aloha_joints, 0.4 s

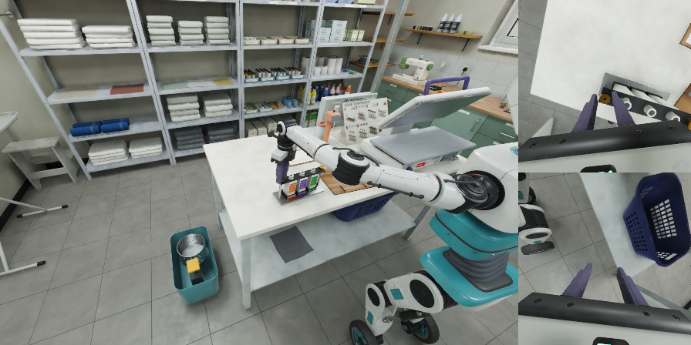R joints -43 18 23 130 -145 71 -72, 258 -360 728, 36 7 -93, 86 -41 31, 60. L joints 108 67 -111 54 -81 91 23, 472 609 986, 0 -1 -100, 61 -79 0, 34. Torso joints 377. Base. Camera -244 915 1610, 76 -21 -61, -25 -97 3
[1.888, 1.162, -1.942, 0.940, -1.419, 1.583, 0.409, 0.27, -0.748, 0.322, 0.397, 2.268, -2.536, 1.240, -1.261, 0.47, 0.377, 0.000, 0.000, 0.000]

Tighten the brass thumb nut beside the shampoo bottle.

[1.907, 1.156, -1.978, 0.943, -1.406, 1.573, 1.276, 0.27, -0.748, 0.322, 0.396, 2.265, -2.536, 1.238, -1.262, 0.47, 0.378, 0.000, 0.000, 0.000]
